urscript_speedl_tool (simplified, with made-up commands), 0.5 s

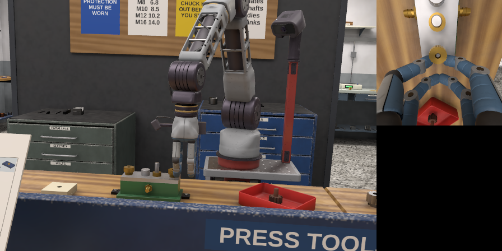R 0 291 984, 1 100 0, 8 0 100, 13, tips 19 -16 144, 18 13 145, -18 4 145, -18 -4 145. Camera 363, 1 17 99, 100 -3 0

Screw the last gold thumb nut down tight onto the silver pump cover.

speedl(in_tool([0.004, -0.001, -0.001, 0.00, 0.00, 0.00]), a=5)
rq_move(255)
set_thumb([0.001, -0.023, 0.026])
set_index([0.004, 0.025, 0.037])
set_middle([0.000, 0.021, 0.036])
set_ring([0.000, -0.021, 0.036])
